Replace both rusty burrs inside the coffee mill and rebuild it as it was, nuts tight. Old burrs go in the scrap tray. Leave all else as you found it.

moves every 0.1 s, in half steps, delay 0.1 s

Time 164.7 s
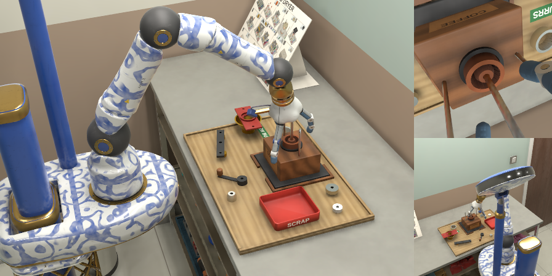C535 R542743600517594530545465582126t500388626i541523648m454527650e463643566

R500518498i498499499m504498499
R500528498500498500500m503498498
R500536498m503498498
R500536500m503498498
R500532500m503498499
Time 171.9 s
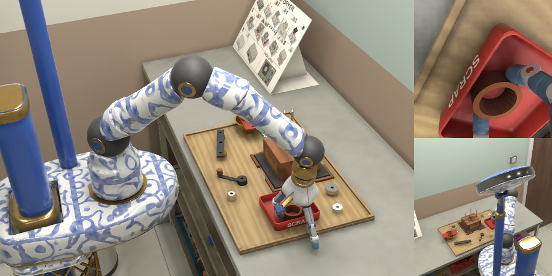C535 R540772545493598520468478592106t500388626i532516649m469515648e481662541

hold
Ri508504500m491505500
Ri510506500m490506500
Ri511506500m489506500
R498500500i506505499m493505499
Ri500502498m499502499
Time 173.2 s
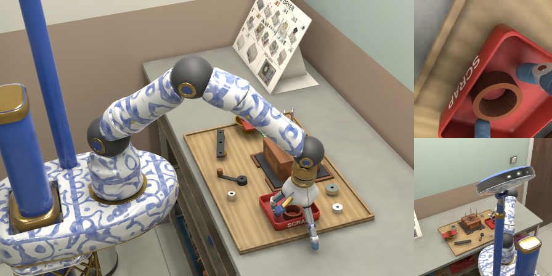C535 R540771545493598520468478592119t500388626i539522647m460522647e480661541

R501444504502506500500
R501424510502512500500e471464522
R498410517502516500500
R500404531504520499500
R501408543506522499500
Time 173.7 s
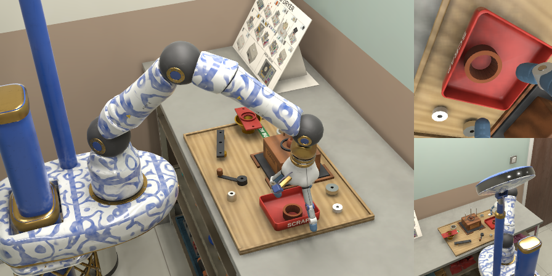C535 R540752548496597522478478595119t500388626i539522647m460522647e471651547

R502416557506524499500
R502426572508526498500
R503442584508526498500
R503456592508526500500
R504474598510528499500
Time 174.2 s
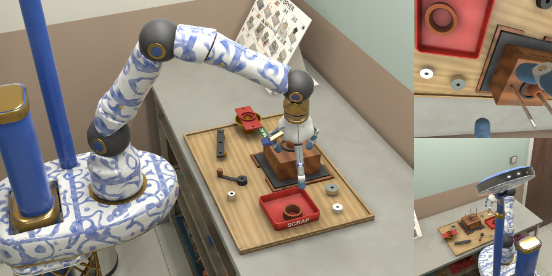C535 R541732567505596527501473596119t500388626i539522647m460522647e462643556

R503490602510530499500
R503510600510530499500
R503528592512532499500
R503548578515532500500
R501558560513530501500
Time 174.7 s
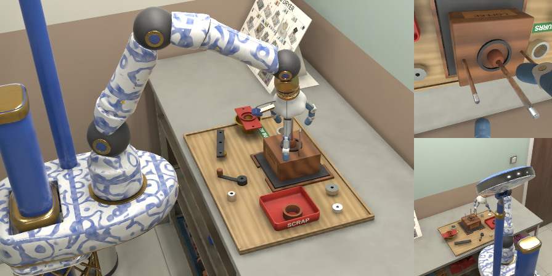C535 R542734594514593534528463589119t500388626i539523647m460522647e461642563

R501552535510524499500
R500538515506516500500
R499518502
R500504500502502500500
R500500500
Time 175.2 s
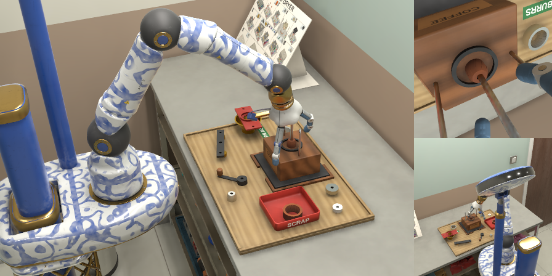C535 R543744601519591537542458581119t500388626i539523647m460522647e464643564

hold
Ri492495500m509496500
Ri491495500m510495500
Ri491495500m510495500
Ri491495500m509495500
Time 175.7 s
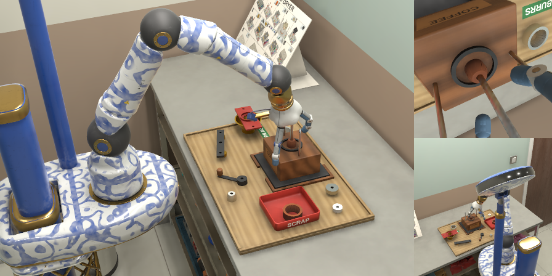C535 R543744601519591538542458580107t500388626i531518647m469518647e464643564

Ri491495499m508495499
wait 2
Rm502499500
hold
R500500500
hold
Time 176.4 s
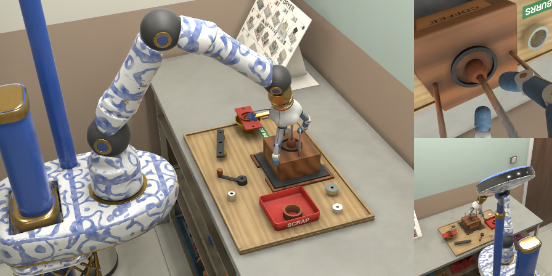C535 R543744601519591538542458580094t500388626i523513646m477513647e464643564

hold
R500512500
R500524500
R500536498500498500500
R500540498
R500532500
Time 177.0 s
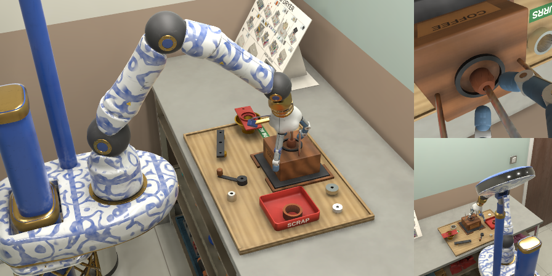C535 R543751601519591538541458581094t500388626i523513646m477513647e468645563

R500520500
R498510500
hold
R500500500
hold
Ri497498501m504498501
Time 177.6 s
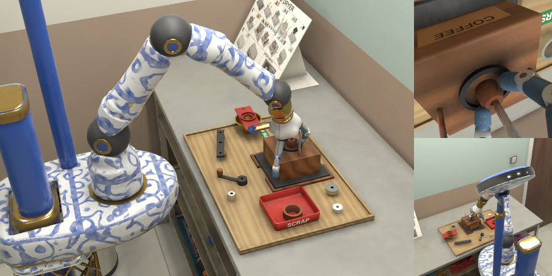C535 R543754601519591538541458581094t500388626i523513646m477513647e469646563

hold
Ri496498501
Ri496498501m504498501
Ri496498500
Ri496498500m504498500
Ri495497500m506497499
hold
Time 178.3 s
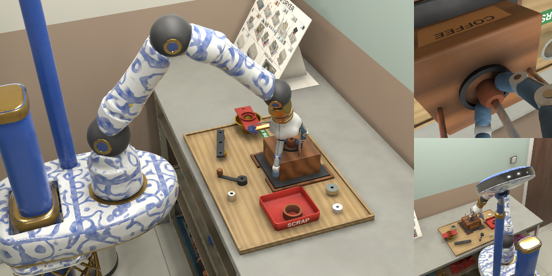C535 R543754601519591538541458581088t500388626i519510649m481511649e469646563

Ri495498499
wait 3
R501496498
R501488498
R501480498
R500468500
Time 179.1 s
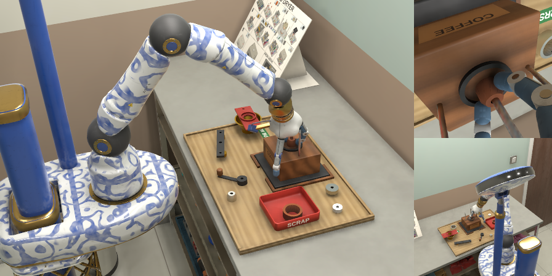C535 R543752601519591538541458581088t500388626i520510649m481510649e468646563

R500456500
R500450500
R500450500
R500452498
R500450498
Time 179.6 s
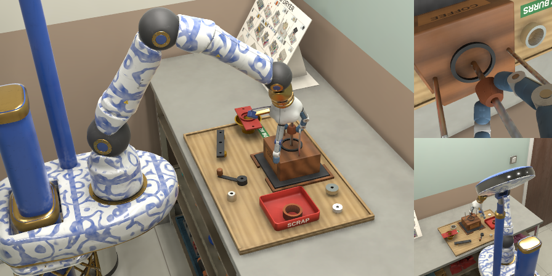C535 R543739601519591538541458581087t500388626i520510649m481510649e462642564

R500450500
R500450500
R500450500
R500452498
R500454498
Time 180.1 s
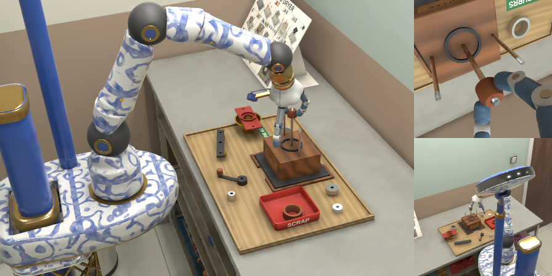C535 R543725601519591538541458581087t500388626i520510649m481510649e456639565

R500456500
R500468500
R500480500
R502490500
hold
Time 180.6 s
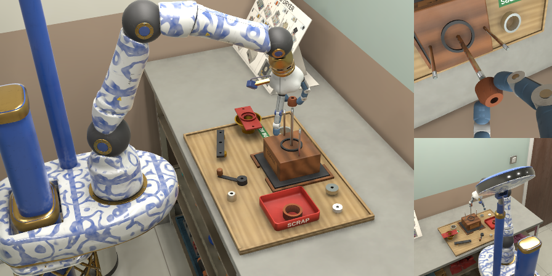C535 R543718601519591538541458581087t500388626i520510649m481509649e454638566

R500500500
hold
R500498498500498500500
R498498492496492499500
R495500481494484500500
R490504459489472499500
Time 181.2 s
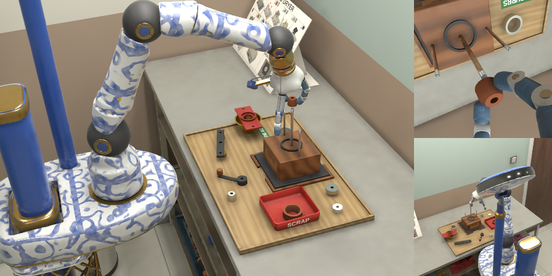C535 R542718599517592537536460584087t500388626i520510649m481509649e454638565

R486512438485464500500
R483524424485462500500
R481534416488464501500
R478544415490468501500
R479552419490470501500
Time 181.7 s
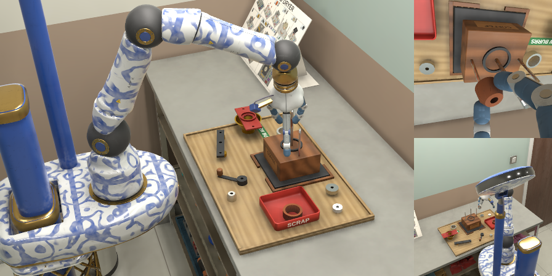C535 R537726578506595530505470595087t500388626i520510649m481509649e456640560

R481560426490472502500
R485568432492474502500
R487576441492474502500
R488582452492474502500
R491582465494476501500
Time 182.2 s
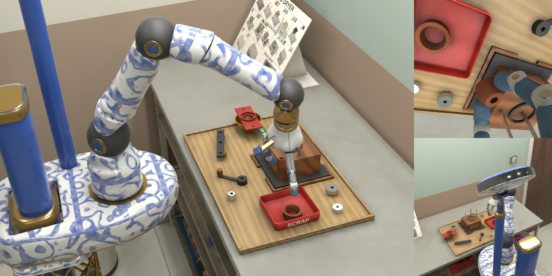C535 R533745560497597524480476595087t500388626i520510649m481509649e464645553

R494578477496478501500
R497558486496484501500
R499536494496492501500
R500516498
R500504500500500500500
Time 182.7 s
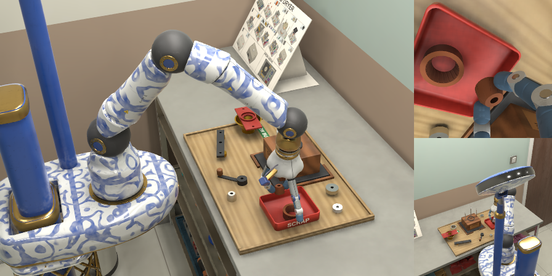C535 R532759557493598521469478592087t500388626i520510649m481509649e471650549

R500498500500500500500
hold
hold
hold
R498500500497512503500
R499502502495530505500
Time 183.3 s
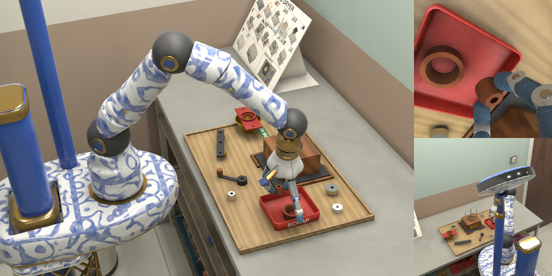C535 R531759557493598520472479594087t500388626i520510649m481509649e471650550

R500504506489552507500
R499504504486574510500
R496504507484588510500
R498506507484594508500
R498506509483598506500
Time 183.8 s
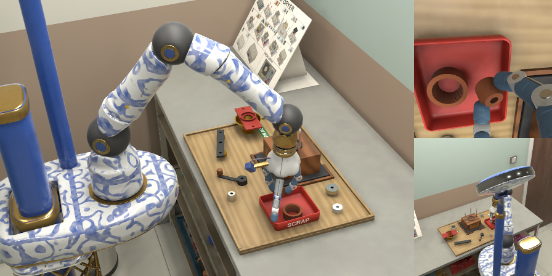C535 R531761558497599511541491591087t500388626i520510649m481509649e471648559

R498506509484598504500
R498506507486596502500
R498504507485598500500
R498504507487598497500
R498506507488598495500
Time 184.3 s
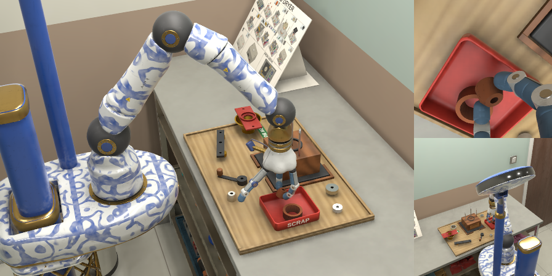C535 R531762560501600498598500521087t500388626i520510649m481509649e470647571

R498506507490598492500
R496506507489598490500
R496506509488598486500
R498506509490596484500
R498508507492590484500
